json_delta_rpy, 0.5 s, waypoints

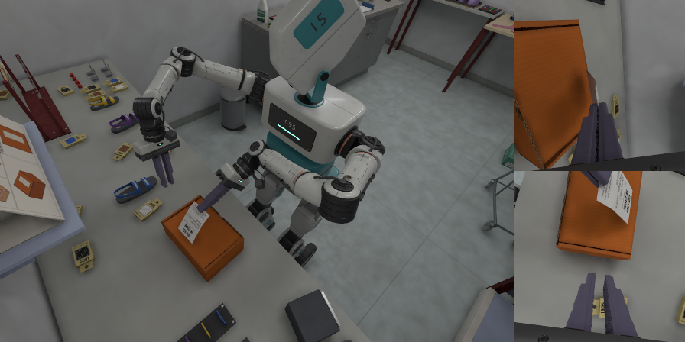R 543 -179 1019, 12 26 -96, 99 4 14, 14. L 515 -19 1013, 81 -15 -56, 57 1 82, 0. Base. Camera 728 393 1730, -48 -44 -76, -72 69 6

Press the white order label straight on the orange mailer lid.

{"right": {"position": {"x": 2.8, "y": 21.7, "z": -5.7}, "rotation": {"roll": -0.5, "pitch": 1.0, "yaw": 0.0}}, "left": {"position": {"x": -11.6, "y": -4.4, "z": -36.8}, "rotation": {"roll": -0.1, "pitch": 0.0, "yaw": -0.2}, "grip": 0.03}, "base": {"forward": 0.1, "left": 0.0, "turn_left": 0.0}}
